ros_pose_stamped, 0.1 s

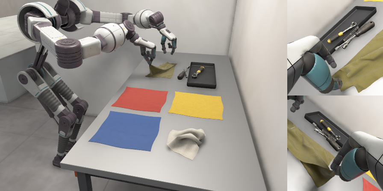R 728 -40 966, 13 3 -99, 97 18 13, 0, tips 12 56 149, 27 61 153, 9 56 79. L 808 230 964, 0 0 -100, -97 26 0, 20, tips 21 -30 153, 22 -86 155, 8 -55 93. Base. Camera 1040 -1446 1435, -22 87 -44, 97 24 0
right_pose: {position: {x: 0.7279, y: -0.0395, z: 0.9665}, orientation: {x: 0.638, y: 0.768, z: 0.051, w: 0.040}}
right_gripper: {position: 0.0000}
right_thumb: {thumb_x: 0.0121, thumb_y: 0.0563, thumb_z: 0.1494}
right_index: {index_x: 0.0265, index_y: 0.0613, index_z: 0.1530}
right_middle: {middle_x: 0.0089, middle_y: 0.0558, middle_z: 0.0786}
left_pose: {position: {x: 0.8083, y: 0.2300, z: 0.9640}, orientation: {x: -0.608, y: 0.794, z: -0.003, w: 0.000}}
left_gripper: {position: 0.0196}
left_thumb: {thumb_x: 0.0209, thumb_y: -0.0303, thumb_z: 0.1532}
left_index: {index_x: 0.0224, index_y: -0.0856, index_z: 0.1552}
left_middle: {middle_x: 0.0081, middle_y: -0.0549, middle_z: 0.0926}
base: {forward: 0.0000, left: 0.0000, turn_left: 0.000}

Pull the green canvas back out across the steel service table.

right_pose: {position: {x: 0.7278, y: -0.0395, z: 0.9665}, orientation: {x: 0.638, y: 0.767, z: 0.051, w: 0.041}}
right_thumb: {thumb_x: 0.0246, thumb_y: 0.0809, thumb_z: 0.1385}
right_index: {index_x: 0.0310, index_y: 0.0346, index_z: 0.1382}
right_middle: {middle_x: 0.0088, middle_y: 0.0557, middle_z: 0.0791}
left_pose: {position: {x: 0.8025, y: 0.2256, z: 0.9630}, orientation: {x: -0.555, y: 0.832, z: -0.003, w: 0.000}}
left_thumb: {thumb_x: 0.0211, thumb_y: -0.0301, thumb_z: 0.1532}
left_index: {index_x: 0.0218, index_y: -0.0859, index_z: 0.1551}
left_middle: {middle_x: 0.0080, middle_y: -0.0548, middle_z: 0.0926}
